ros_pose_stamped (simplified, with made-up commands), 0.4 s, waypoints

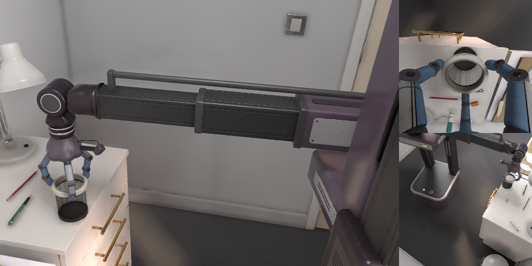R 141 835 101, 0 0 -100, -80 60 0, 85, tips 0 -52 147, 43 24 146, -43 25 146. Camera -675 534 735, 87 -3 -50, -1 -100 5
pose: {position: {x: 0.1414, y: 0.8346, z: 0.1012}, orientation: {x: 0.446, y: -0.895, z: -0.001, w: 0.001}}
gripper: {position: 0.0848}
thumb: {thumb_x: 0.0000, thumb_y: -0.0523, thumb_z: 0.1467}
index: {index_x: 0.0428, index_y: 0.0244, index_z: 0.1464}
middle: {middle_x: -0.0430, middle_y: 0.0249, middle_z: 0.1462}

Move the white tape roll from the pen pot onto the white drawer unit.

pose: {position: {x: 0.1419, y: 0.8342, z: 0.1230}, orientation: {x: 0.446, y: -0.895, z: -0.001, w: 0.001}}
gripper: {position: 0.0704}
thumb: {thumb_x: 0.0000, thumb_y: -0.0450, thumb_z: 0.1459}
index: {index_x: 0.0330, index_y: 0.0190, index_z: 0.1451}
middle: {middle_x: -0.0325, middle_y: 0.0192, middle_z: 0.1449}
